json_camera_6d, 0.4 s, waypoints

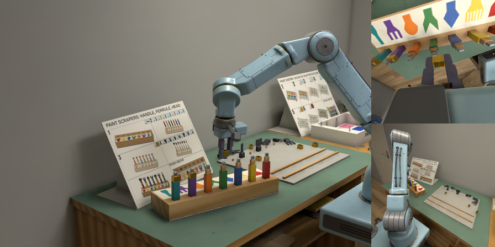R 118 90 1595, -3 94 33, 86 -14 49, 20. Base. Camera 1526, 0 -97 -26
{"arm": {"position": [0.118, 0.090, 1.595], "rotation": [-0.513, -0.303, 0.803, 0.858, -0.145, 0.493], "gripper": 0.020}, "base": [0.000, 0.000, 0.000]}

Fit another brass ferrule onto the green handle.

{"arm": {"position": [0.113, 0.101, 1.589], "rotation": [-0.514, -0.303, 0.803, 0.857, -0.142, 0.495], "gripper": 0.000}, "base": [0.000, 0.001, 0.000]}
